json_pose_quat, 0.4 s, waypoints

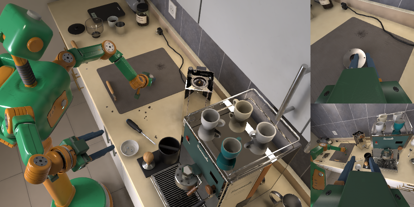R 421 -157 486, 31 80 -51, 81 -51 -30, 44. L 324 519 39, 4 77 -64, 100 -4 1, 22. Camera 716 -569 1262, -20 59 -78, 95 32 0
{"right": {"position": [0.421, -0.157, 0.486], "rotation": [0.347, -0.794, -0.354, -0.350], "gripper": 0.044}, "left": {"position": [0.324, 0.519, 0.039], "rotation": [0.288, -0.653, -0.628, -0.311], "gripper": 0.022}}

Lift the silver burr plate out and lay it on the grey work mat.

{"right": {"position": [0.422, -0.157, 0.485], "rotation": [0.348, -0.794, -0.355, -0.350]}, "left": {"position": [0.324, 0.519, 0.028], "rotation": [0.288, -0.653, -0.628, -0.310], "gripper": 0.000}}
